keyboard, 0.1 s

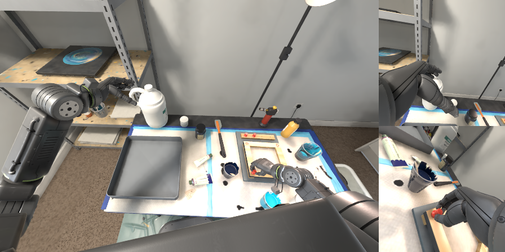R 322 678 244, -1 100 5, -53 -5 84, 8, tips 12 29 104, 20 50 105, 6 48 106, -9 36 47, -18 35 43. L -195 316 389, 72 63 30, 29 11 -95, 81, tips 13 10 103, 18 -89 104, 3 -89 105, -11 -90 102, -24 -88 86. Base. Head -10 53. Camera 754, 0 79 61, 100 0 0

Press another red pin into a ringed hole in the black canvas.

R> a1 f3 s1 x8
